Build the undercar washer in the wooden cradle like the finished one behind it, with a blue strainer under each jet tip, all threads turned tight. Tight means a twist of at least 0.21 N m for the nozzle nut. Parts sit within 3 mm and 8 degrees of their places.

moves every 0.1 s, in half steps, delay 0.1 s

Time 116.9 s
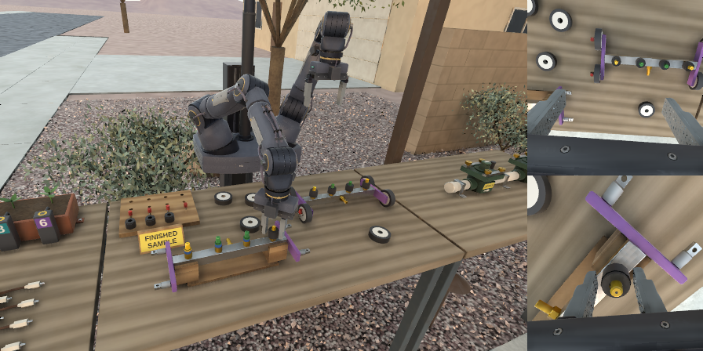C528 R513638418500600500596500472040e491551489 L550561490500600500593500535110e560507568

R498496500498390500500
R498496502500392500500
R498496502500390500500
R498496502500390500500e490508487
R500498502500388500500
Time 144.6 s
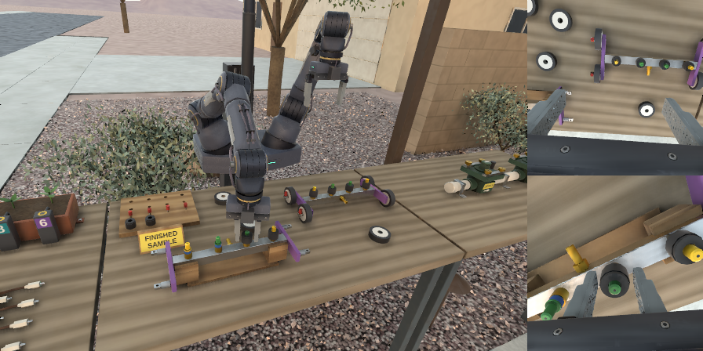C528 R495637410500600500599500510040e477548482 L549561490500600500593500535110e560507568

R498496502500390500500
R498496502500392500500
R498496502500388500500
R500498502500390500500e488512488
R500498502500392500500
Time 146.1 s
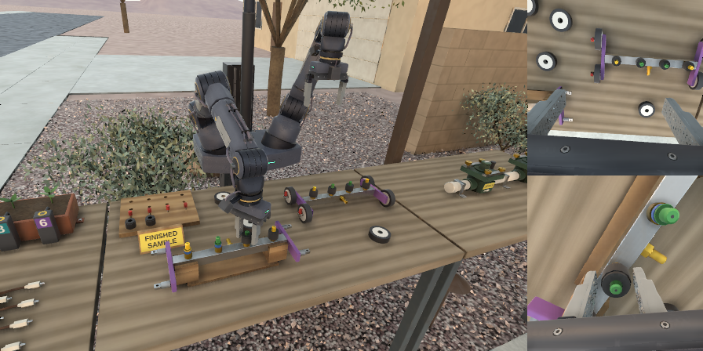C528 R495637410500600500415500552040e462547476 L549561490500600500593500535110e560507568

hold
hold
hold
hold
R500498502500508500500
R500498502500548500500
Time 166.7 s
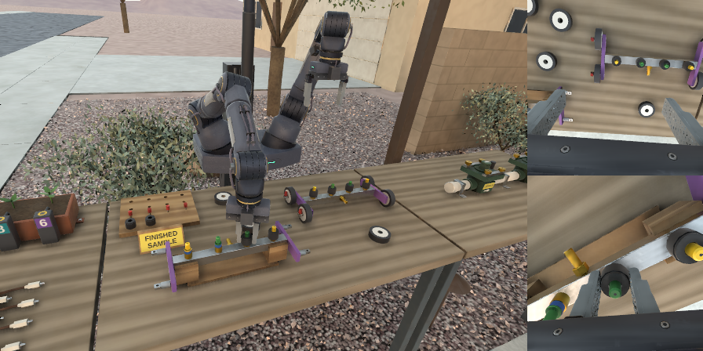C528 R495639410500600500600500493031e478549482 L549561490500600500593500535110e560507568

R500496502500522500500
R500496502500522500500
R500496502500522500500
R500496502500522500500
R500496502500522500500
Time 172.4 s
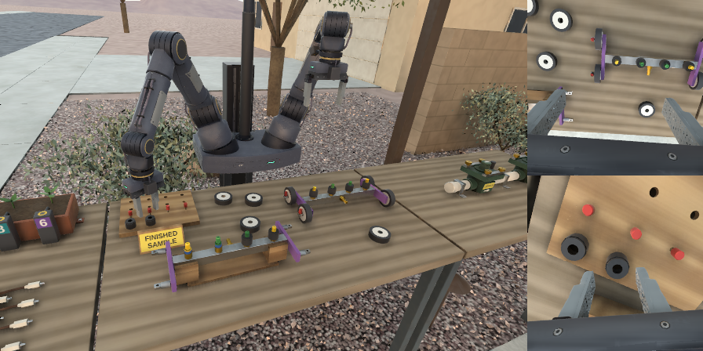C528 R414645446500600500562500579046e426523495 L549561490500600500593500535110e560507567

hold
R502504502
R502512502
R503522504
R503528504
R502528502
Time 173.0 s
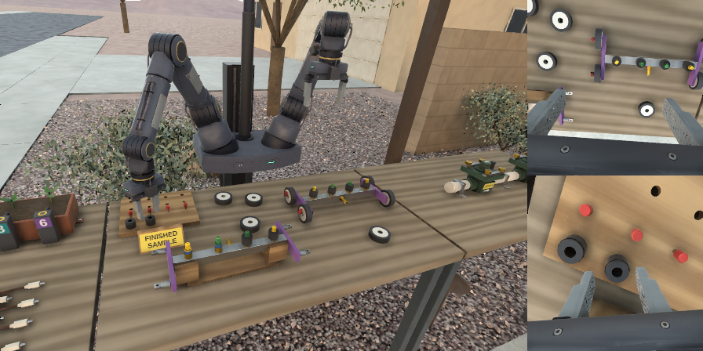C528 R414648446500600500562500579046e426525493 L549561490500600500594500535110e560507567

R500524502
R500516502
R500508502
hold
hold
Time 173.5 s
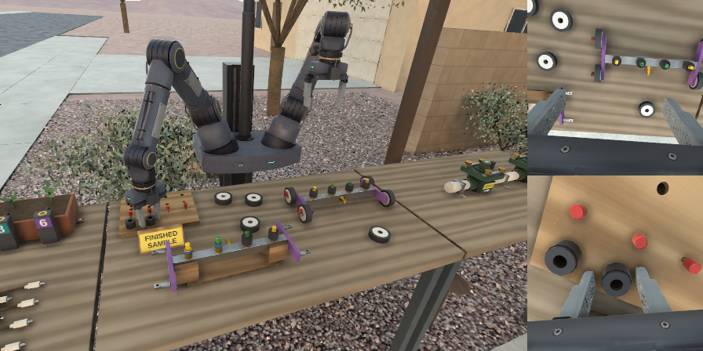C528 R414655446500600500562500578046e426529489 L549561490500600500594500535110e560507567

R502494502500500500460
R502496502500500502460
R500496502498500502460
R500496502
hold
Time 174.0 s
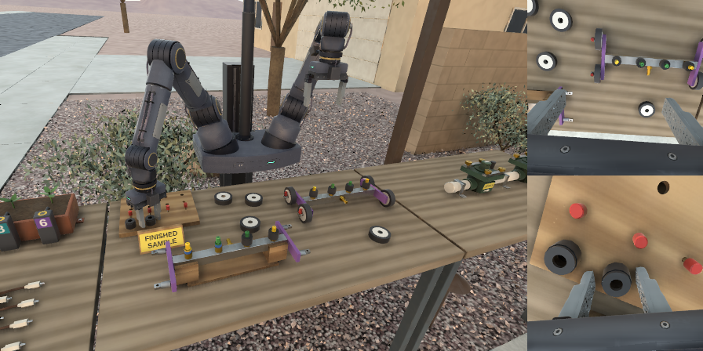C528 R414655446499600499562501579042e427529489 L549561490500600500594500535110e560507567

R500496502500500500465
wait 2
R500494502
R500486502
R504474499500498500500
R511454494500494500500
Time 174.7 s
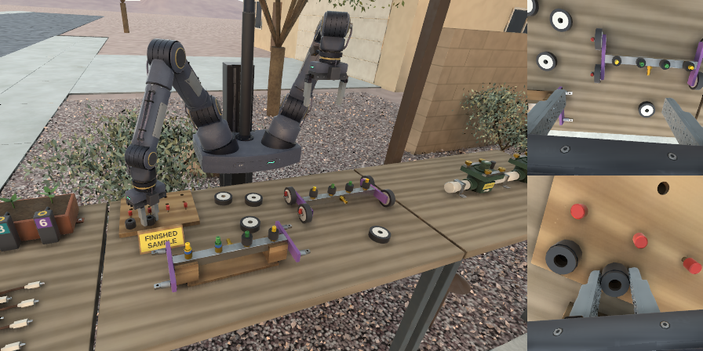C528 R414654446500600499562501579031e427528490 L549561490500600500594500535110e560507567

R521436489500488500500
R539426476500482500500
R557428463500476500500
R570440454502474500500
R577448447500474500500e538508482
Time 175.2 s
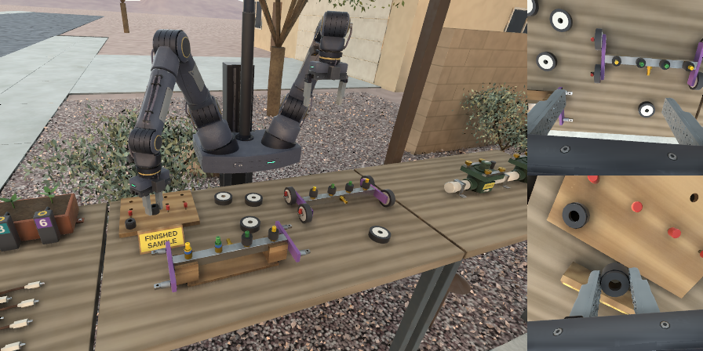C528 R422638441500600499551501586031e430522496 L549561490500600500593500535110e560507567

R581458446500474500500e541516476
R583464446500474500500e538522470
R587468443500472500500e539528464
R585474443500474498500e541534462
R585478443498474498500
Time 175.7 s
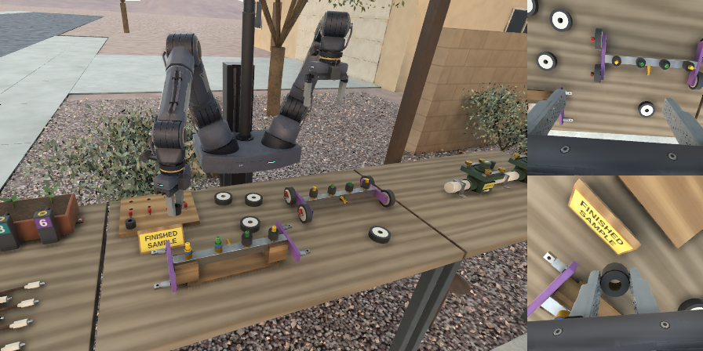C528 R445628425499600500527500596031e440525491 L549561490500600500594500535110e560507567

R589482441498474500500
R583488444500474500500
R577494448500476500500
R564502456498482500500
R552506466498486498500
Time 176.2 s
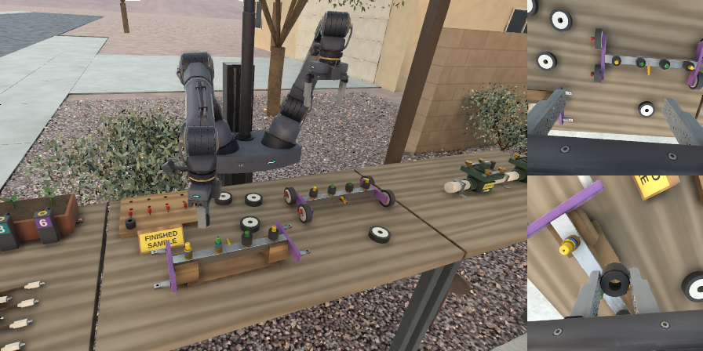C528 R468624409500600500503500600031e451537481 L549561490500600500593500535110e560507568

R533506479
R519506489500496500500
R507502495
hold
R498496502
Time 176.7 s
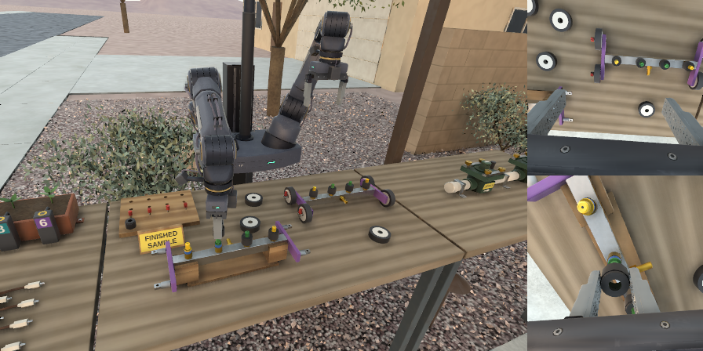C528 R476627403500600500496500600031e456545476 L549561490500600500594500535110e560507568

hold
hold
R500502502
R500506502
R500508502
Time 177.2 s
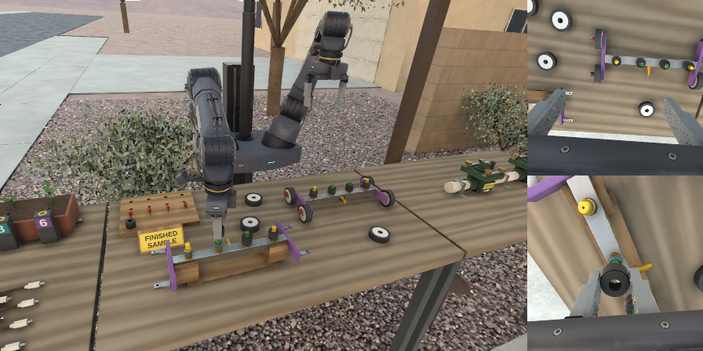C528 R476627403500600500496500600031e456545476 L549561490500600500594500535110e560507568

R500508502
R498508502
R498508502
R500508502
R500506502
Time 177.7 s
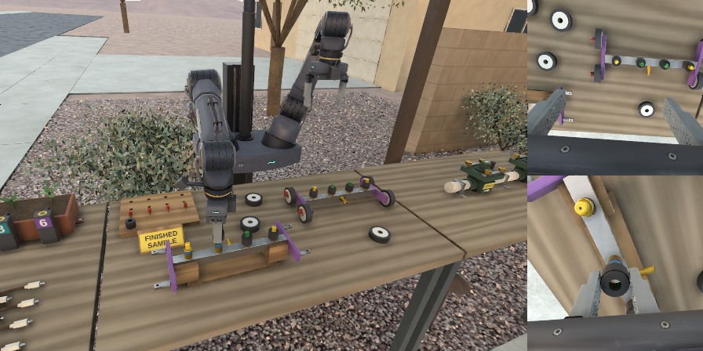C528 R476630403500600500496500600031e456546476 L549561490500600500594500535110e560507568

R500506502
R498508502
R498508502
R500508502
R500508502
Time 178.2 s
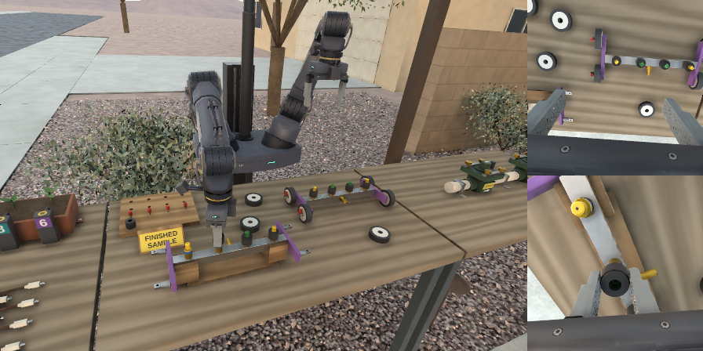C528 R476633403500600500496500600031e457547475 L549561490500600500594500535110e560507568

R500508502
R498508502
R498506502
R500502502
R500498502
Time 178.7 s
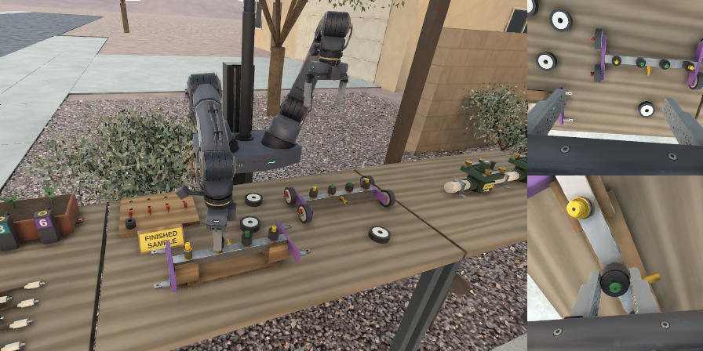C528 R476637403500600500496500600031e457548475 L549561490500600500594500535110e560507568

hold
hold
R500498502500548500500
R500498502500594500500
R500498502500610500500
R500498502500610498500
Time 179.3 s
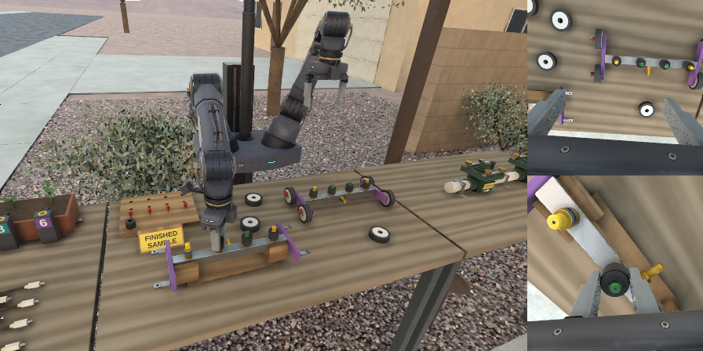C528 R476637403500600500530500595031e458548475 L549561490500600500594500535110e560507568

R500498502500608498500
R500498502500604500500
R500498502500580500500
R500498502500550498500
R500498502500540500500
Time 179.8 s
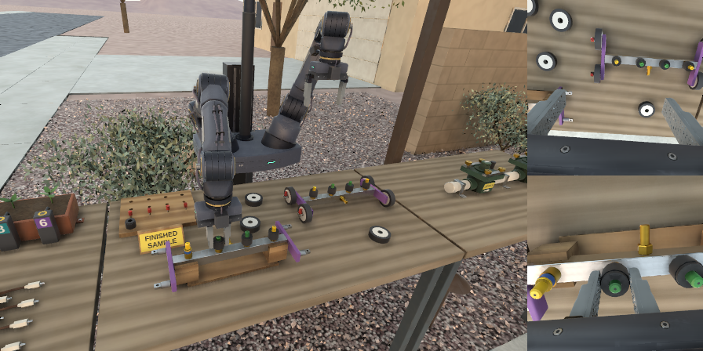C528 R476637403500600500595500531031e463548476 L549561490500600500594500535110e560507568

R500498502500538500500e516514498
R500498502500536498500
R500498502500540500500
R500498502500568500500
R500498502500596498500
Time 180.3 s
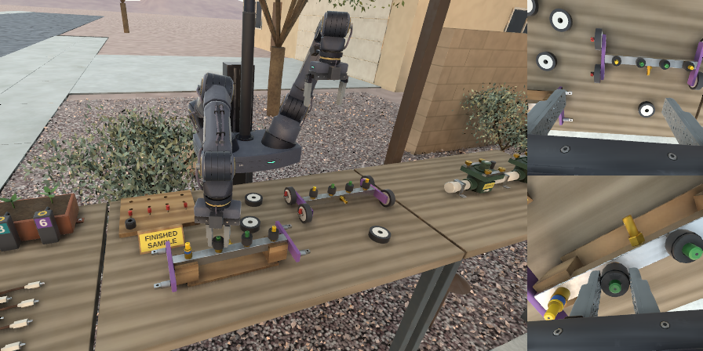C528 R476637403500600500600500494031e465549476 L549561490500600500594500535110e560507568

R500498502500606500500
R500498502500610500500
R500498502498610498500
R500498502500612500500
R500498502500610500500
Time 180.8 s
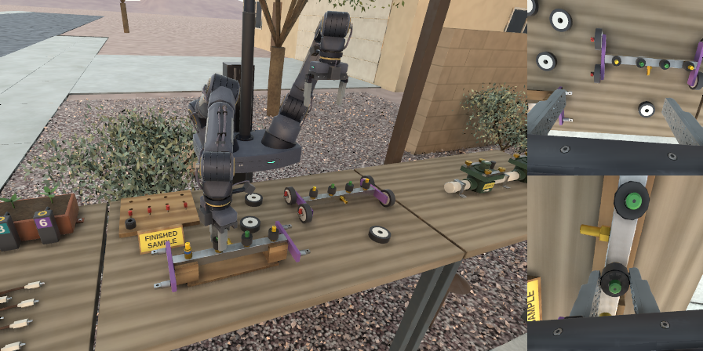C528 R476637403500600500551500414031e470550477 L549561490500600500594500535110e560507568

R500498502498604500510e524520501
R500498502498564500509
R500498502500524500500
hold
hold
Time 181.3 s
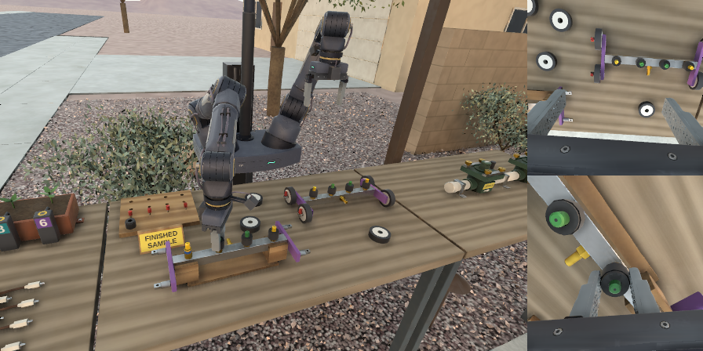C528 R476637403500600500483500402036e474552478 L549561490500600500594500535110e560507568

hold
R500496502498492500500
R500496502498452500500
R498496502500412500500
R498496500500392500500
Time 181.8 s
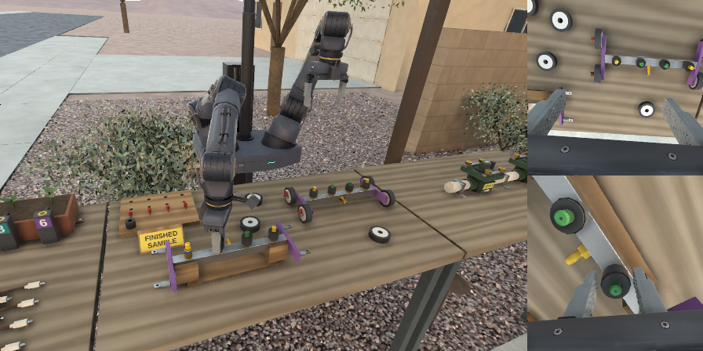C528 R476637403500600499497499400040e473551478 L549561490500600500593500535110e560507568

R500496500500390500500
R498496502500392500500
R498496502500390500500
R500496502500390500500
R500496502500388500500e489510492
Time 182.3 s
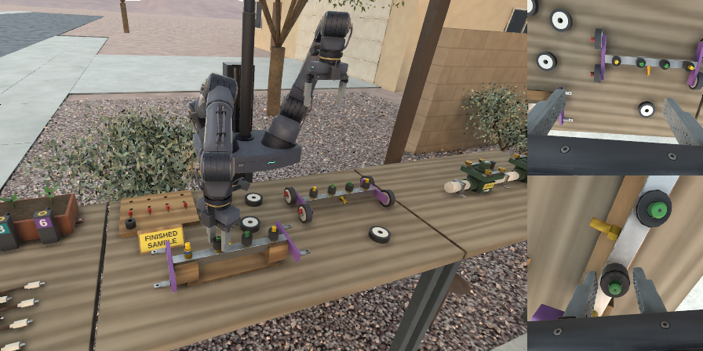C528 R476637403500600500584500446040e467549477 L549561490500600500594500535110e560507568

R500496502500390500500
R498496502500388502500
R498498502500390500500
R500498502500392500500
R500496502498390500500
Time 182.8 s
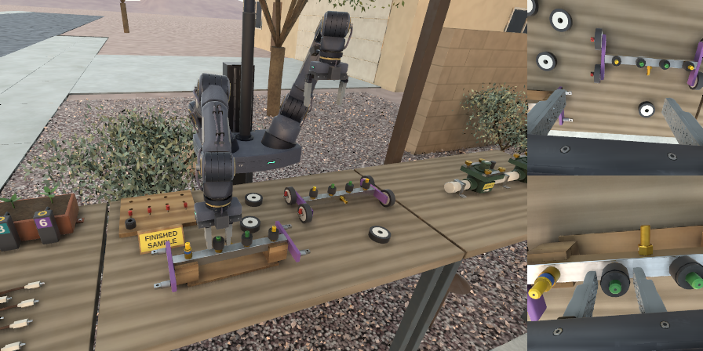C528 R476637403500600500588500547040e462549476 L549561490500600500594500535110e560507568

R500496502500390500500
R499496504500392500500
R498498502500392500500
R500496502500388500500
R500496502500388500500
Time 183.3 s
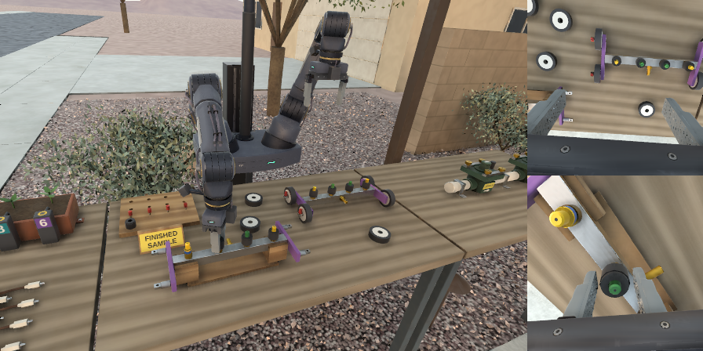C528 R476637403500600500504500600040e457549474 L549561490500600500594500535110e560507568

R500496502498390500500
R498496502498400500500e493512493
R500496502500438500500
R500496502500478500500
hold
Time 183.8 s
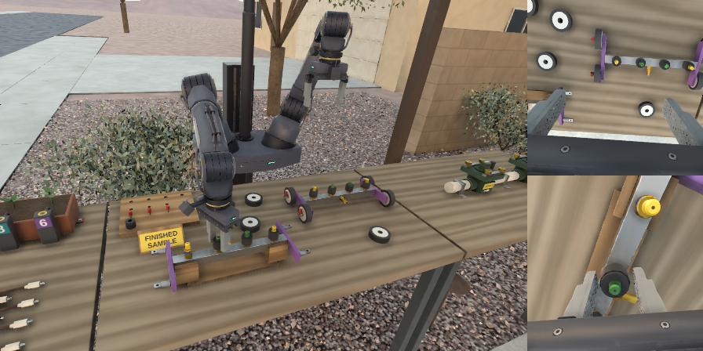C528 R476637403500600500424500565040e453549474 L549561490500600500593500535110e560507568

R500496502500500500460
R500496502500502500500
hold
hold
hold
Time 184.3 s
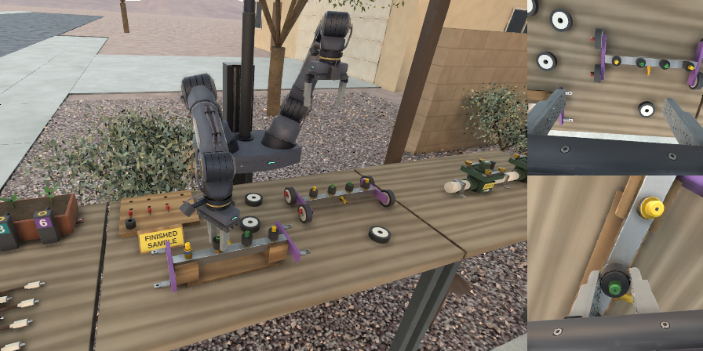C528 R476637403500600500423500564031e453549474 L549561490500600500594500535110e560507568

hold
R500496502500508500500
R500496502500546500500
R500496502500588500500
R500496502500608500500
R500496502500608500500
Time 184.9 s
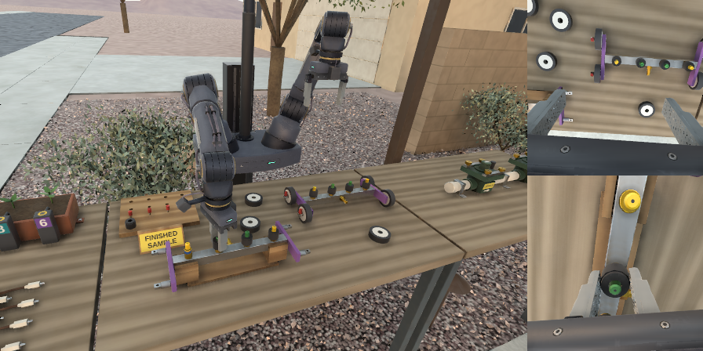C528 R476637403500600500450500587031e454549474 L549561490500600500594500535110e560507568

R500496502500608500500
R500496502500610500500
R500496502500612500500
R500496502500612500500
R500496502500610500500
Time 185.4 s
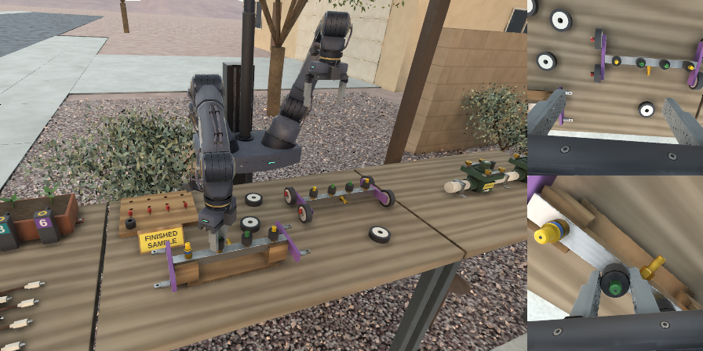C528 R476637403500600500549500587031e459549475 L549561490500600500594500535110e560507568

R500496502500610500500
R500496502500608500500e526514500
R500496502498610500500
R500496502498612500500
R500496502500610500500
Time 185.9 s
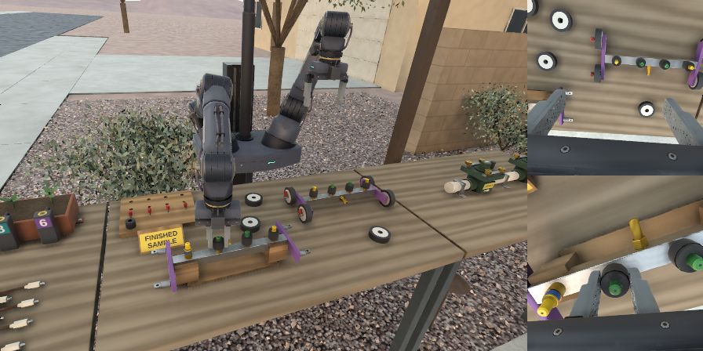C528 R476637403500600500600500501031e465549476 L549561490500600500594500535110e560507568

R500496502500610500500
R500496502498610500500
R500496502498610500500
R500496502500608500500
R500496502500608498500
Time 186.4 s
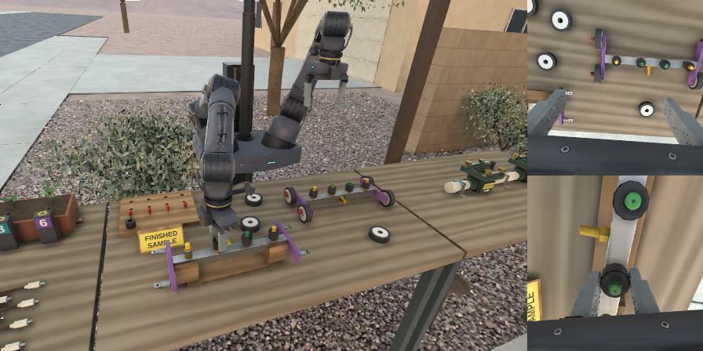C528 R476637403500600500550500413031e470550477 L549561490500600500593500535110e560507568

R500496502498602500500e522518501
R500496502500566500500
hold
hold
hold
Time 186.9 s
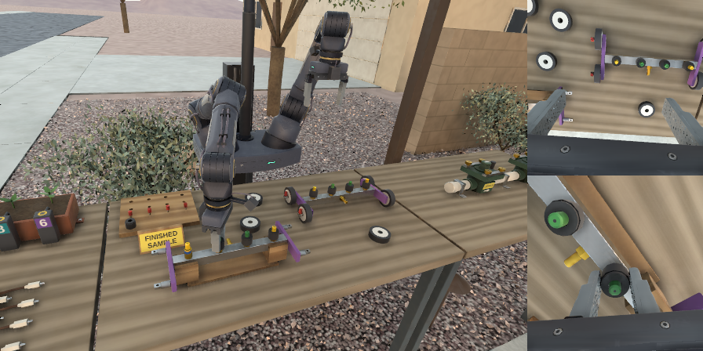C528 R476638403500600500483500401031e473552478 L549561490500600500594500535110e560507568

R500496502498500500510
R500496502498500500509
hold
hold
R498496502500500500500
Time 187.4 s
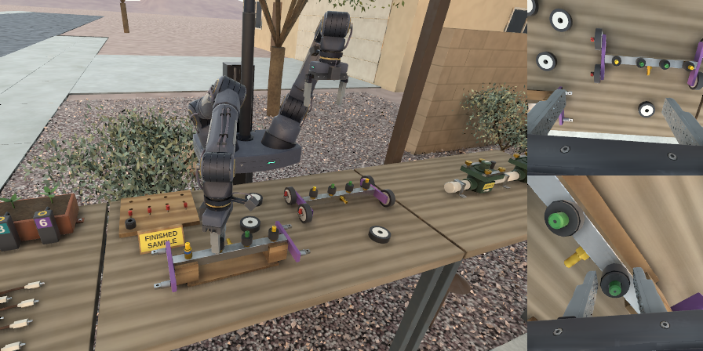C528 R476637403500600500483500401040e474552478 L549561490500600500594500535110e560507568

R498496502
R498498502500476500500
R500498502500430500500
R498496502500400500500
R498496502500394500500
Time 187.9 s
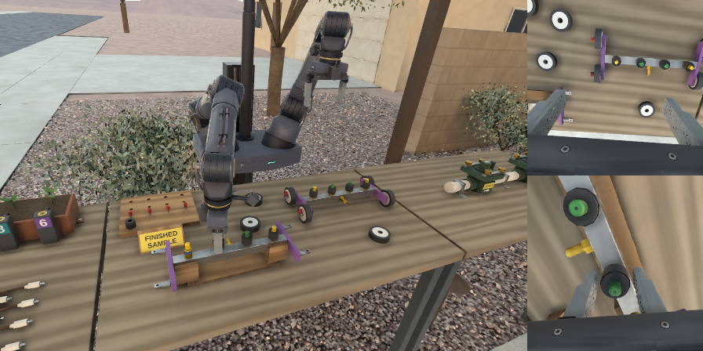C528 R476638403500600500517500402040e472551478 L549561490500600500593500535110e560507568

R498496502500390500500
R500496502500388500500e489508492
R500496502500388500500
R500496502500390500500
R498496502500388500500
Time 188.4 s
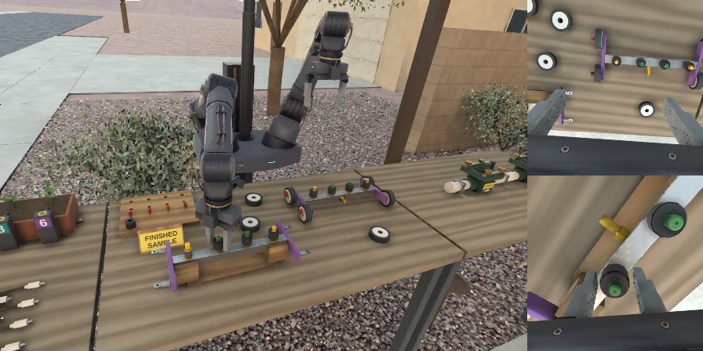C528 R476638403500600500594500465040e468550477 L549561490500600500594500535110e560507568

R498496502498390500500
R500498502500388500500
R500496502500388500500
R500496500500390500500
R498496502498390500500
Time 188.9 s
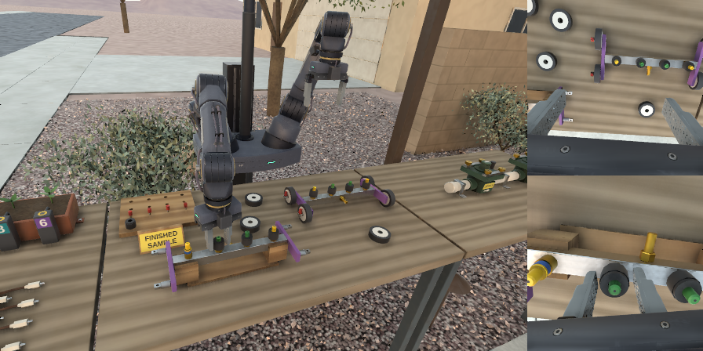C528 R476637403500600500577500564040e462549475 L549561490500600500594500535110e560507568

R500496502498388500500
R500496502500390502500
R500496502500390502500e491516491
R498498502500390500500
R498496502500388500500
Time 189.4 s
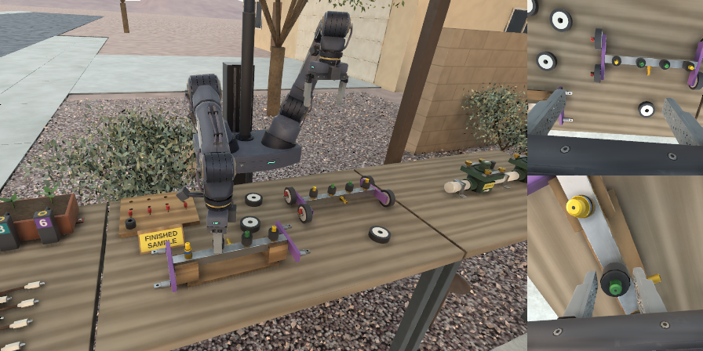C528 R476638403500600500484500599040e457549474 L549561490500600500593500535110e560507568

R500496502500388500500
R500496502500412500500
R500496502500460500500
hold
hold
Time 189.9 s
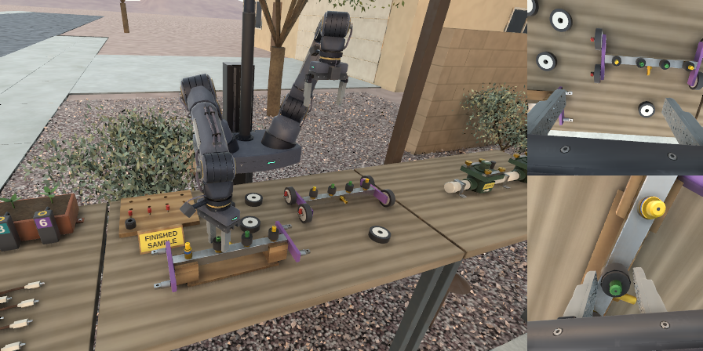C528 R476637403500600500423500564040e452550473 L549561490500600500594500535110e560507568

R500496502500502500460
hold
hold
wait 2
R500498502
R500498502500524500500
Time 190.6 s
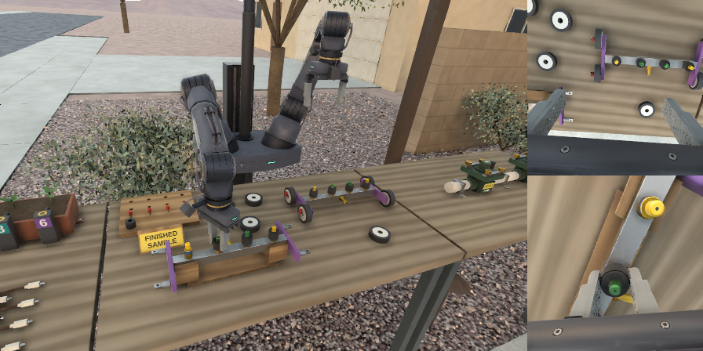C528 R476637403500600500423500564031e453550473 L549561490500600500594500535110e560507568

R500498502500568500500
R500498502498600500500
R500498502498610500500
R500498502500610500500
R500498502500610500500e524510501
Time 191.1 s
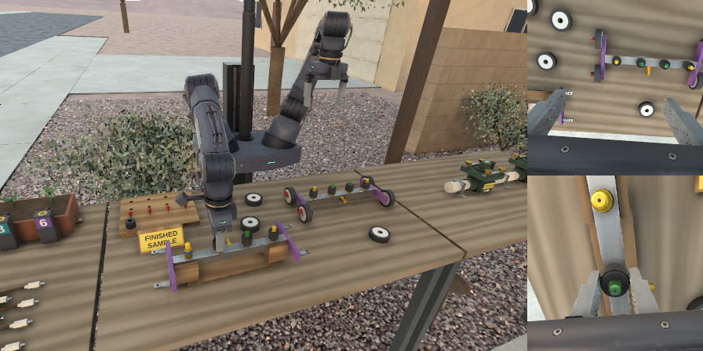C528 R476637403500600500479500598031e455549474 L549561490500600500594500535110e560507568

R500498502498610500500
R500498502500608500500
R500498502500610500500
R500498502498608500500
R500498502498610500500
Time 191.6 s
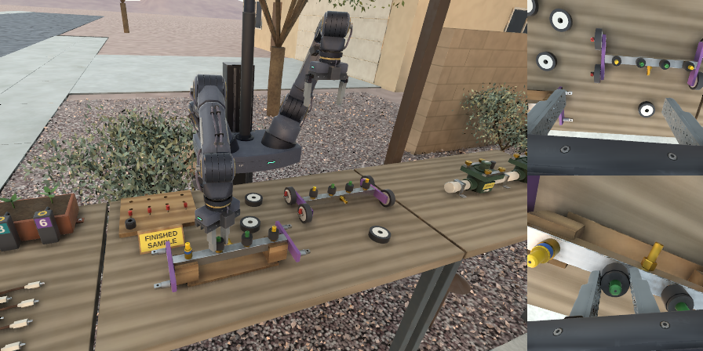C528 R476638403500600500574500568031e461549475 L549561490500600500594500535110e560507568

R500498502500610500500e526516500
R500498502500610500500
R500498502498612500500
R500498502500610500500
R500498502500610500500
